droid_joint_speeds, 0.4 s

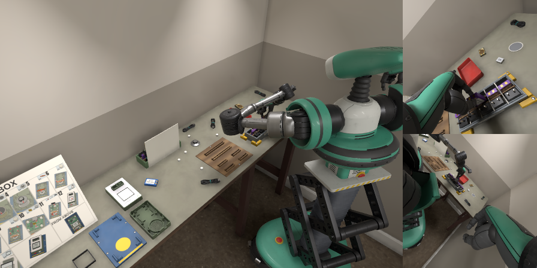R joints 135 122 -71 138 -49 101 166, 211 -330 322, 1 0 -100, 71 71 0, 3, tips 15 34 124, 16 60 125, 6 43 74, -10 40 66, -22 39 60. L joints 73 49 -72 130 39 -109 98, 444 153 106, -1 1 -100, -86 -50 0, 0, tips 16 -36 124, 16 -57 126, 7 -45 63, -10 -43 56, -22 -42 51. Torso joints 223. Base. Camera -658 815 964, 76 -21 -62, -27 -96 0

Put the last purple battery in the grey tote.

[0.00, 0.00, 0.00, 0.00, 0.00, 0.00, 0.00, 0.97, 0.000, 0.000, 0.000, 0.000, 0.000, 0.000, 0.000, 0.000, 0.000, 0.000, 0.000, 0.000, 0.000, 0.000, 0.000, -0.02, 0.02, -0.02, 0.01, -0.04, 0.04, 0.00, 1.00, 0.000, 0.000, 0.000, 0.000, 0.000, 0.000, 0.000, 0.000, 0.000, 0.000, 0.000, 0.000, 0.000, 0.000, 0.000, 0.000, 0.000, 0.000, 0.000]
